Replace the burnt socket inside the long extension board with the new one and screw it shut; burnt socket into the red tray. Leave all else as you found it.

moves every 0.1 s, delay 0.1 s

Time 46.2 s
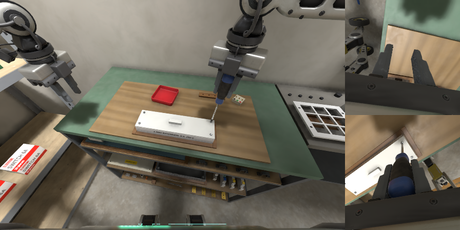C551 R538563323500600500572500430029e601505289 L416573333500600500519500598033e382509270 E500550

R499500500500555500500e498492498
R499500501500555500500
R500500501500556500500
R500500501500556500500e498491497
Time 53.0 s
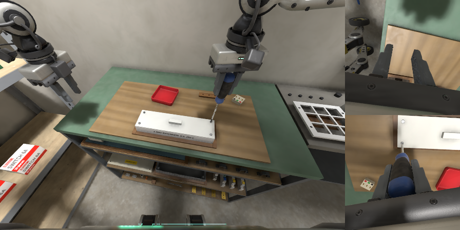C551 R538562324500600500401500512029e598496286 L416573333500600500519500598033e382509270 E500550

R501500500500556499500e495488496
R501500500501556500500
R500500499501556500500
R500500499500556500500
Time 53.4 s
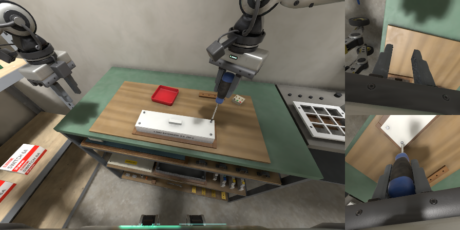C551 R538563324500600500442500582029e596491284 L416574333500600500519500598033e382509270 E500550

R500500500500553500500e493487495
R500502500500541500500
R500505500500522500500
R500505500500490500500
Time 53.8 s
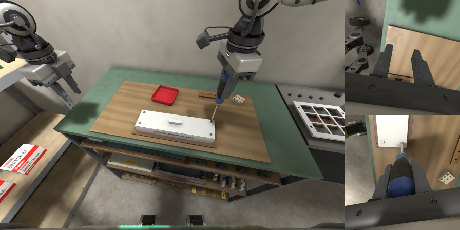C551 R538563324500600500497500600029e594487283 L416573333500600500519500598033e382509270 E500550

R500503501500460500500
R500502501500446500500
R500502501500444500500
R500502500500443501500e506511503
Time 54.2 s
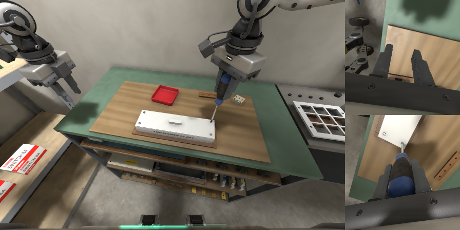C551 R538564324501600500435500576029e596492285 L416573333500600500519500598033e382509270 E500550

R500502500500443500500
R500502500500443500500
R500502500499443500500
R500502499499443500500
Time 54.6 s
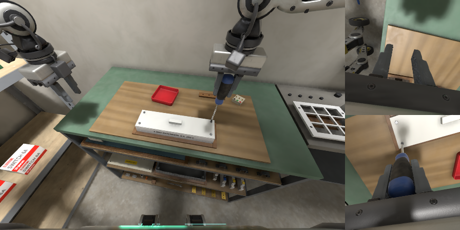C551 R538564324500600500400500503029e598497287 L416573333500600500519500598033e382509270 E500550

R500502499500443500500e504509502
R501502499500443500500
R501502500499443500500
R501502500499443500500e504509502
